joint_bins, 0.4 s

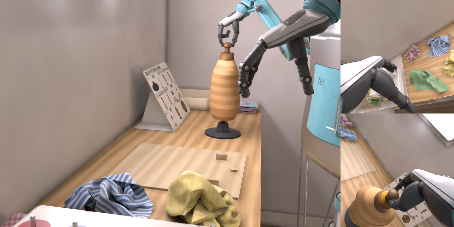R joints -33 69 96 78 79 -108 -32, 220 -696 1178, 0 0 -100, 100 -6 0, 15, tips 14 26 125, 17 68 125, 6 44 70. L joints 60 67 -20 131 73 -104 47, 409 319 1169, 0 0 -100, -100 0 0, 96, tips 15 12 123, 21 -106 124, 4 -106 125. Torso joints 346. Base. Camera 685 982 1289, -13 -96 -24, -99 13 2

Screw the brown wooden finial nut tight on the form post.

128 128 128 128 128 128 128 58 125 114 131 127 142 130 128 128 128 128 128 128 128 128 128 128 255 128 128 128 128 128 128 128 128 128 128 128 128 128
